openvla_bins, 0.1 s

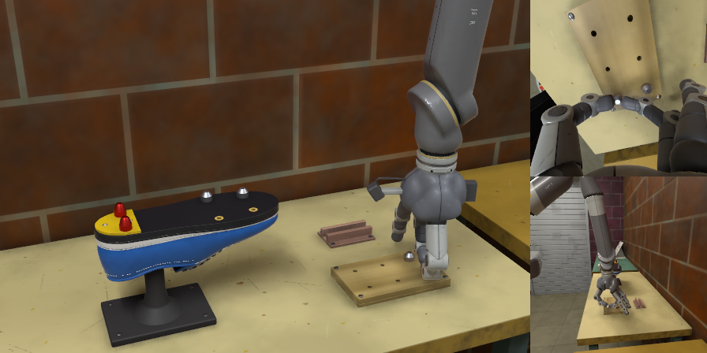R 261 146 1127, 1 91 41, 3 -41 91, 10, tips 0 -18 158, 30 107 170, 0 14 160, -30 106 170. Base. Camera 626, -1 -91 -41

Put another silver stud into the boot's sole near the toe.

120 119 123 128 126 127 0 128 128 128 128 126 128 128 128 128 128 126 129 128 128 128
